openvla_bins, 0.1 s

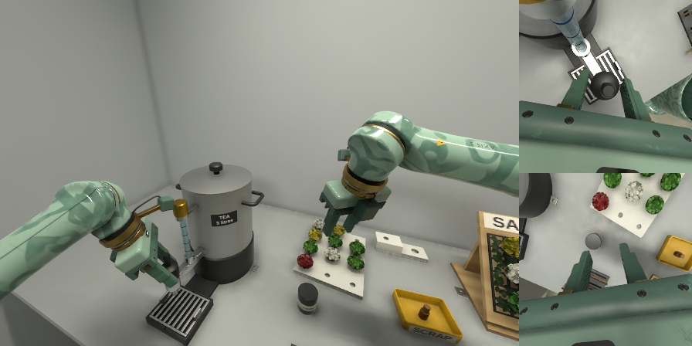R 170 118 437, -7 79 61, 97 -10 24, 41. L -194 211 439, 39 76 52, 41 36 -84, 46. Base. Head -20 23. Camera 1270, 0 -92 -39

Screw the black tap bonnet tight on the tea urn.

128 128 128 128 128 128 94 127 129 128 127 85 109 107 128 128 128 128 128
